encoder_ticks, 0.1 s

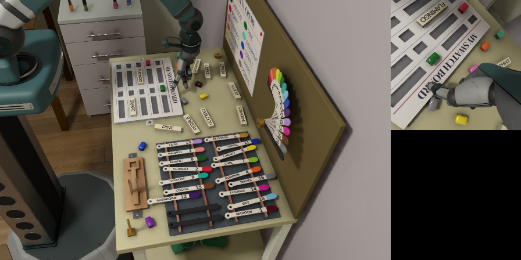R joints -17 49 96 35 -76, 535 119 849, 3 -60 -80, -5 80 -60, 0, tips 64 42 114, 20 44 119, 5 40 64. Torso joints 675. Base. Camera 444 -781 1633, 9 66 -75, 99 -12 2
1849,2605,3145,2445,1184,0,64,42,114,20,44,119,5,40,64,675,0,0,2048

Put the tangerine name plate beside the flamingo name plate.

1890,2651,3045,2499,1103,0,63,43,114,20,45,119,5,40,64,675,0,0,2048
